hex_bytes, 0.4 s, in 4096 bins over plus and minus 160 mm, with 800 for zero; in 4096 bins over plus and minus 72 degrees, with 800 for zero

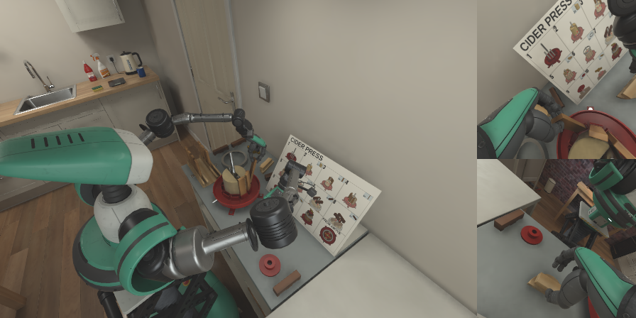R 66 756 516, 0 100 -1, -84 0 -54, 44, tips 15 18 124, 24 76 125, 6 76 125, -10 40 66, -21 38 59. L 2 651 764, -25 95 -16, -92 -29 -27, 6, tips 15 -35 124, 24 -55 125, 7 -57 125, -10 -43 56, -22 -42 51. Base. Camera 831, -7 64 76, 99 11 0

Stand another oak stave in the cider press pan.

8008008008008008008B980080080080080080080080080080080080080080080081E86D80987E7D980DFFF800800800800800800800800800800800800800800800800800800
